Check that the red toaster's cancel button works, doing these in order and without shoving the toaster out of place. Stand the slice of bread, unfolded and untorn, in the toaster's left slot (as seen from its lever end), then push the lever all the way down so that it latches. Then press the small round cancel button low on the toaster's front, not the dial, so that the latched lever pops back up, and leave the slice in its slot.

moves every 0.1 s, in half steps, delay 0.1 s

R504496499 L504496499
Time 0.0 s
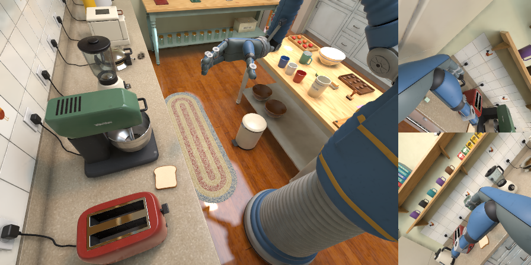C553 R534597404469512406405498531154t526483696i537667699m507668700r478668694e601494442 L545605210431520570564471571154t526517696i537333699m507332700r478331694e704540149

Ri499500500m500497500
Ri496500500m500469498r500484502
R503496499i493500499m501431477r500434490
Ri492500499m503415440r502407454
Ri494501499m503440434r504423417 L503498499
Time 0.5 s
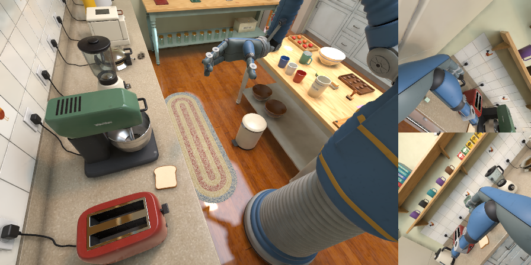C553 R534597404469512406405498531130t526483696i531666698m507611685r478619690e601494442 L546605210431520570564471571154t526517696i537333699m507332700r478331694e704540149

Rm503476454r504466428
Ri499500500m501494482
Rm500498490r500500490
Rt500501500i500499500m500500493
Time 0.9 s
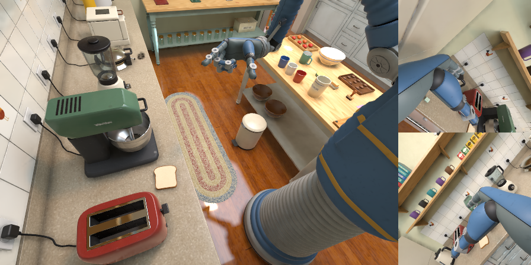C553 R534597404469512406405498531111t526482696i527668697m511570626r482564608e601494442 L545605210432520570564471571154t526517696i537333699m507332700r478331694e704540149

R501500496503502503500t500509502i499491503r500500499
R498502493510504508500t500514502i499486502
R495508485516506514500t500514501i500482501
R490512480524508521500i500488500
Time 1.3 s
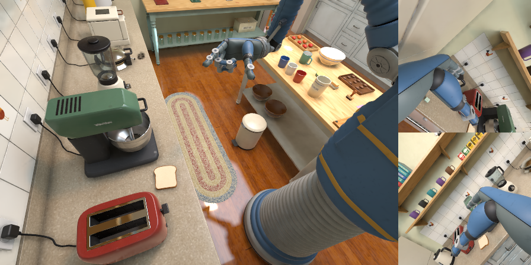C553 R534598403468514406405495532094t527492698i526654700m511570620r482564607e600494441 L545605210431520570564471571154t526517696i537333699m507332700r478331694e704540149

R486516474529510525500i500489500
R486520469532512529500t500500498i500487500
R486522469534512529500t500503498i500488500
R486522469534514529500t500510500i500489500
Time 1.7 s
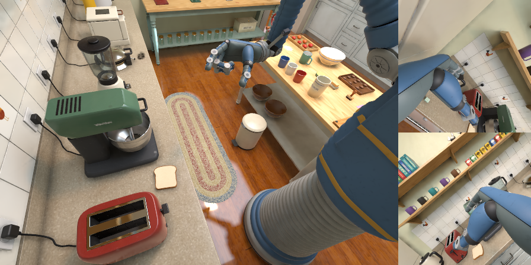C553 R530602399459525412410475535079t527499698i527637700m511570620r482564607e597497440 L545605209431520570564471571154t526517696i537333699m507332700r478331694e704540149

R484522467535514527500t500512500i500495500
R483524464535516526500t500512500i500495500
R481524463536516524500t500511500i500495500
R482526462537518522500t500511500
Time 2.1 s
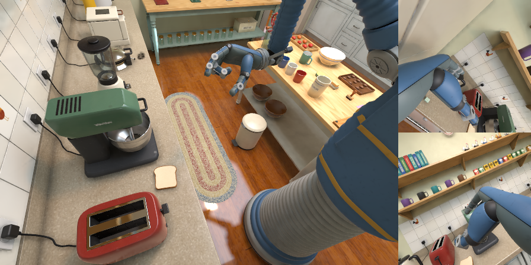C553 R526607394447535423419454535061t527513698i527629700m511570620r482564607e591501437 L545605210431520570564471571154t526517696i537333699m507332700r478331694e704540149

R482526462536520519500t500499500i500499500
R483528460536520519500t500505500i501492500m500500498r500500498
R481530457537522515500t500503500i500499500m500499500r500500499e451534442
R478530456538522514500m500500501r500500501
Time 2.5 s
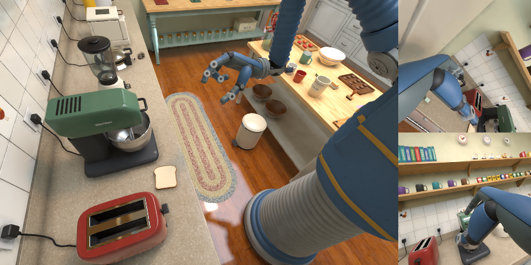C553 R521612389434543439429437532051t527520698i527623700m511570619r482565606e584506430 L545605209431520570564471571154t526517696i537333699m507332700r478331694e704540149

R477532453538524512500t500502500i499500500m500500501r500500501
R475532453538524507500t500502500i500501500
R473534452537526503500t500502500i500501500
R471534451539526499500
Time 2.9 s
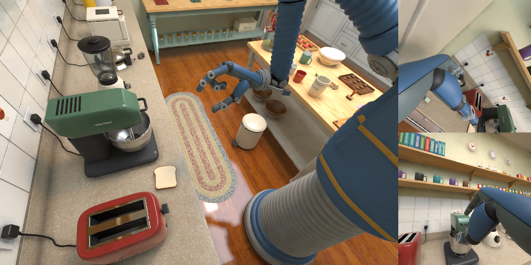C553 R516619382423551461438427526048t527523698i527624700m511570620r482564607e577510418 L545605209431520570564471571154t526517696i537333699m507332700r478331694e704540149

R472534449538526495500
R470534449538526490500
R468534448537524486500
R465536449535524481500
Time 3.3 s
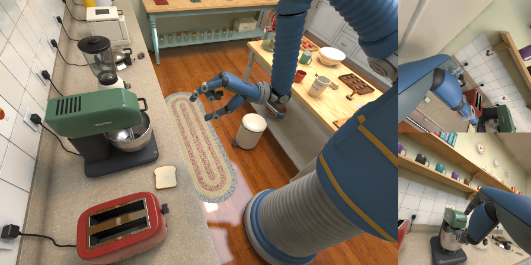C553 R511625376421558483439423521048t527524698i527625700m511570620r482564607e573512406 L545605209431520570564471571154t526517696i537333699m507332700r478331694e704540149

R463534450534520476500
R461534450532518471500
R461534450529516466500
R458534451526512463500
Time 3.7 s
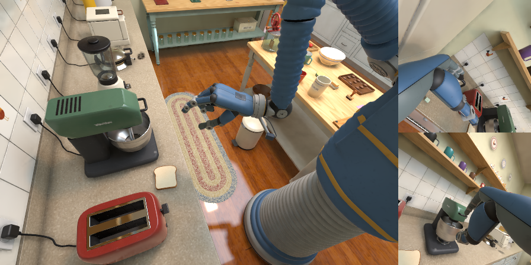C553 R504632369428569507432428515048t527524698i527625700m511570620r482564607e574509391 L545605209431520570564471571154t526517696i537333699m507332700r478331694e705540149

R458532453523508459500
R457532455520504456500
R456530457516500455500e518480481
R457530459513494453500
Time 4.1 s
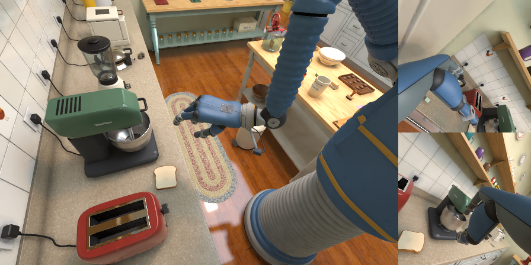C553 R498640361447582523418444510048t527524698i527625700m511570620r482564607e578504382 L546605209431520570564471571154t526517696i537333699m507332700r478331694e705540149

R457528459507490456500
R457528461505486457500
R456526463502482458500
R455528465498478459500
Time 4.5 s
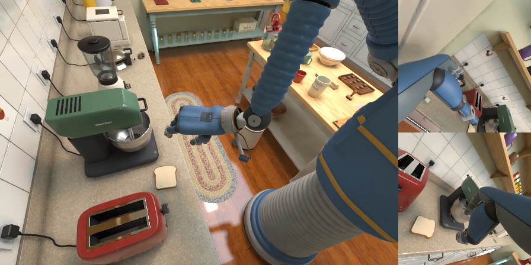C553 R491648353474592528404472504048t527524698i527625700m511570620r482564607e580502379 L546605209431520570564471571154t526517696i537333699m507332700r478331694e705540149

R455528467495476462500
R454528468490472464500
R457526472487472470500e465546528
R460524475484472475500
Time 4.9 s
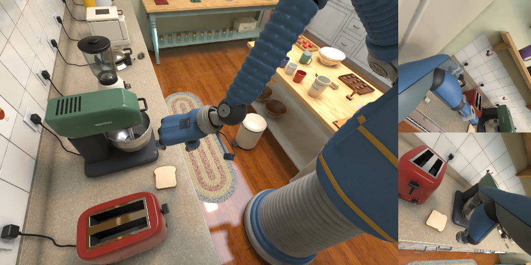C553 R485655346495597524400498491048t527524698i527625700m511570620r482564607e577506380 L546605209431520570564471571154t526517696i537333699m507332700r478331694e705540149

R462526476482472479500
R459544477482472479500e435610598
R454564475482472481500e425654613
R452592485486480486500e429674589
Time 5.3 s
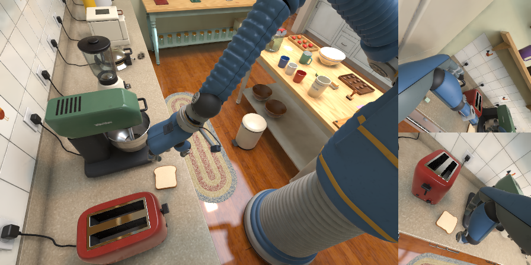C553 R480662340508598517404512474048t527524698i527625700m511570620r482564607e568521395 L546605209431520570564471571154t526517696i537333699m507332700r478331694e705540149

R453612494488488491500e445666542
R460620498
R467614499 L504494501
R475592499495500507500
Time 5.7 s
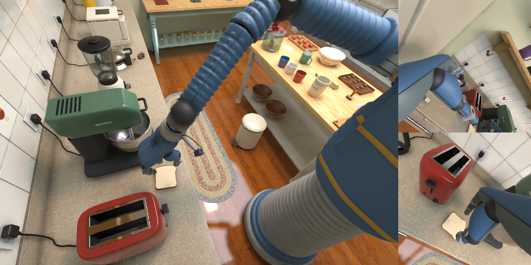C553 R473681336516598513408519466048t527524698i527625700m511570620r482564607e560545399 L545605209431521570564471571154t526517696i537333699m507332700r478331694e705540149

R482570502
R490538505 L505496504
R495516509 L503496503
hold
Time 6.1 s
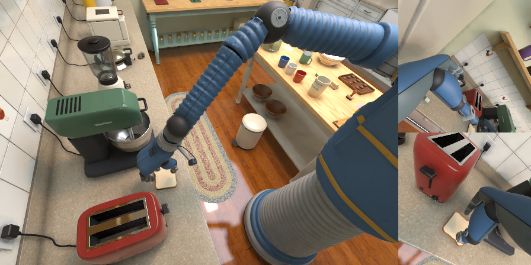C553 R471692336514598512408518466048t527524698i527625700m511570620r482564607e559553397 L546605209431520570564471571154t526517696i537333699m507332700r478331694e705540149

hold
hold
hold
R500514506
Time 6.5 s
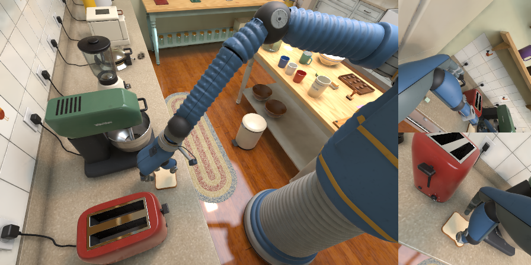C553 R470692336513599512407516466048t527524698i527625700m511570620r482564607e559552397 L546605209431520570564471571154t526517696i537333699m507332700r478331694e705540149

R499530508
R509538512501502503500
R521530514
R534516517
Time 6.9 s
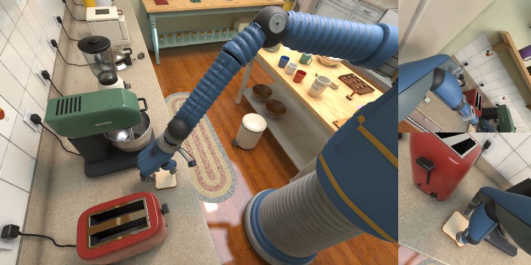C553 R470698337513598512407516466048t527524698i527625700m511570620r482564607e558555395 L545605209431520570564471571154t526517696i537333699m507332700r478331694e705540149

R544504520e501486492
R548498520e503480492
R550498520e504480495
R549498518e503484492
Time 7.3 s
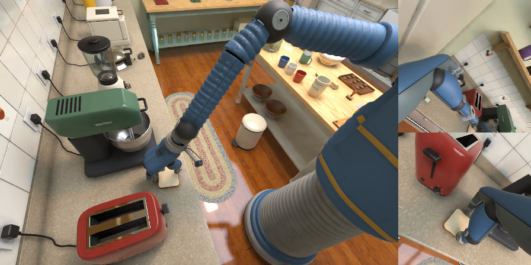C553 R475699340511599511407514467048t527524698i527626700m511570620r482564607e559550394 L546605209432520570564471571154t526517696i537333699m507332700r478331694e705540149

R548498520e501488496
R549498518e503488499
R550498520e504488508
R552498521
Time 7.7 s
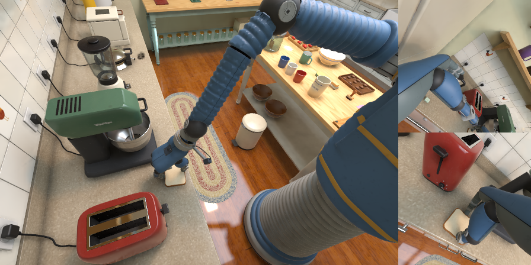C553 R483699342511599512407514466048t527524698i527626700m511570620r482564607e560544394 L545605209432520570564471571154t526517696i537333699m507332700r478331694e705540149

R551498523
R551500523
R548498521
R538482518499500497500
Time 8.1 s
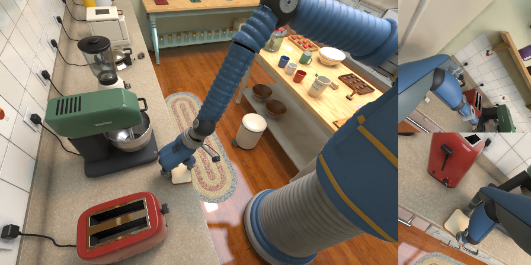C553 R491698345510599512407514467048t527524698i527626700m511570620r482564607e561541401 L546605209432520570564471571154t526517696i537333699m507332700r478331694e705540149

R531468515498498499500
R536468517495498502500
R549484524492496505500
R559498530488496509500
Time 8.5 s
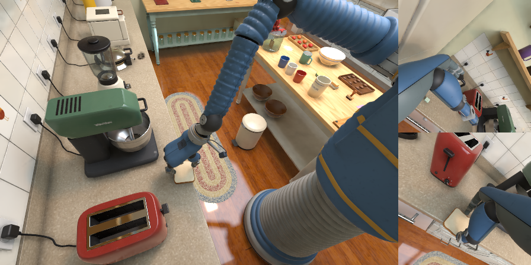C553 R496694347508599510407511466048t527524698i527625700m511570620r482564607e563538412 L545605209432520570564471571154t526517696i537333699m507332700r478331694e705540149

R561504531483496511500e515550618
R557508529479496516500e521568625
R552512527474494518500e528580627
R539516521470492523500e534596623
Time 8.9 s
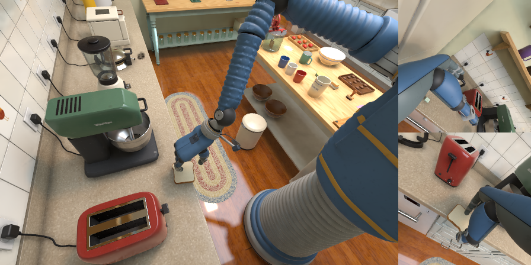C553 R505694350499600501407499463048t527524698i527625700m511570620r482564607e568548435 L546605209432520570564471571154t526517696i537333699m507332700r478331694e705540149

R523518513467490526500
R512520509466492528500
R505520510466492528500
R502520513466492530500e549614575
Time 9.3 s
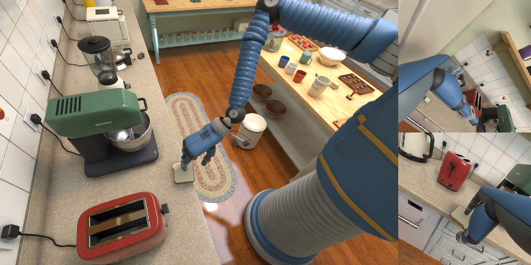C553 R507697351483597485411478460048t527524698i527625700m511570620r482564607e576567454 L546605209431520570564471571154t526517696i537333699m507332700r478331694e705540149

R502520513466492530500e547604559
R505520510464492529500
R505522508464492529500
R504524508466492530500
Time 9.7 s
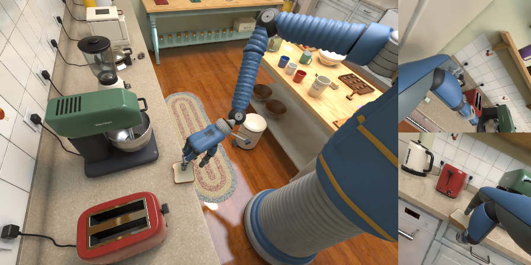C553 R506699352467588466419456463048t527524698i527625700m511570620r482564607e584583463 L545605210432520570564471571154t526517696i537333699m507332700r478331694e705540149

R506528506466492530500
R505526504466492530500
R507526505466492528500
R506524502472492526500
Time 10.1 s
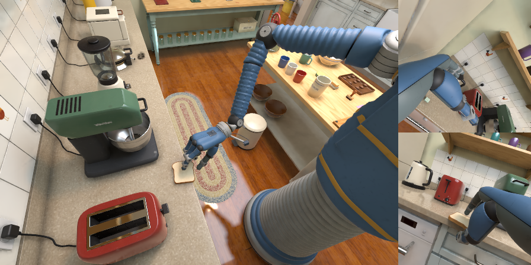C553 R505702352456575451429437468048t527524698i527625700m511570620r482564607e586593463 L545605210431520570564471571154t526517696i537333699m507332700r478331694e705540149

R506520500478494520500
R505514498485496512500
R504506499494498506500
R503502499
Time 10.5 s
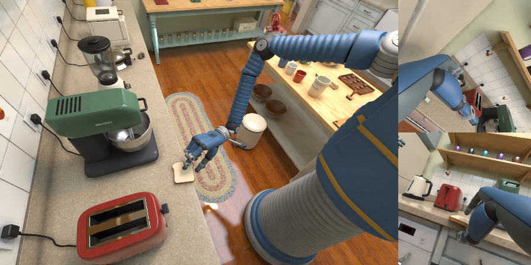C553 R505704352449561439439424476048t527524698i527625700m511570620r482564607e586603458 L545605210431520570564471571154t526517696i537333699m507332700r478331694e705540149

hold
hold
hold
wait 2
R504494501
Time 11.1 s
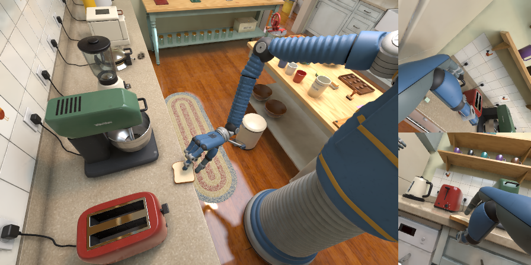C553 R505705351448560439440424476048t527524698i527625700m511570620r482564607e585604457 L545605209431520570564471571154t526517696i537333699m507332700r478331694e705540149

hold
hold
R504496499
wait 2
R502496501
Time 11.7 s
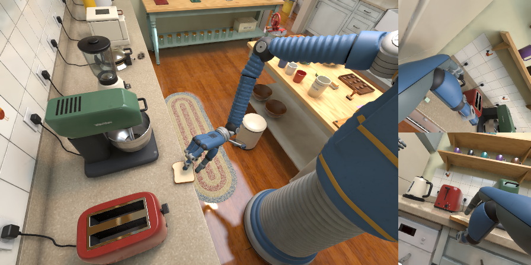C553 R506705351448560439440424476048t527524698i527625700m511570620r482564607e585604457 L545605209431520570564471571154t526517696i537333699m507332700r478331694e705540149

Rt500504500i500497500
R501496504497500501500t500513500i500488500
R498496506497500503500
R497498508497500503500t500512500i501488500
R497498508496500505500t500500499i500498500
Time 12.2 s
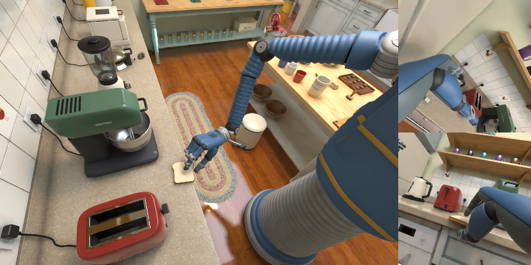C553 R505704352448559438441423477031t527536698i527615700m511570620r482564607e586604457 L545605209431520570564471571154t526517696i537333699m507332700r478331694e705540149

R497498509497498503500t500503499i500495499m500500498r500500498
R497498509496498505500t500502500i500497500m500501500r499500500
R495496509496498505500i501495500m500500501r500500501e501516492
R495498507t500503500i500496500r500500501
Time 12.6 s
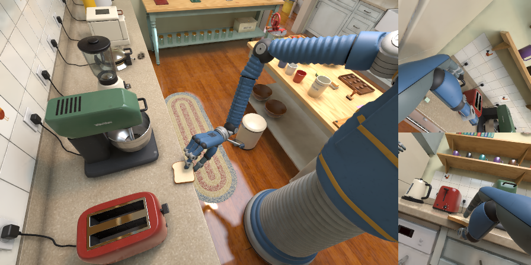C553 R504704353447556436443421478025t527539698i528610700m511570619r481564606e586606456 L545605209431520570564471571154t526517696i537333699m507332700r478331694e705540149

R495496509497500503500t500504500
R497496509495500502500t500503500i500498500m500500499r500500499
R497498509494500504500t500501500m500501500r500501500
R497498508t500501500i500498500r500500499
